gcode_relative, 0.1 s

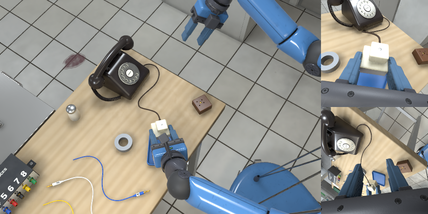R 555 -217 192, 30 42 -85, -75 -45 -49, 47. L 519 73 85, 60 -63 -48, -74 -67 -5, 50. Camera 302 429 1104, 23 -38 -90, -89 -46 -3

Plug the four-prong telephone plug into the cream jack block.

T1 G91 G1 X0.5 Y-0.1 Z-0.3
T2 G91 G1 X-3.3 Y8.2 Z-8.7 A0.0 B0.6 C0.3 S39.7
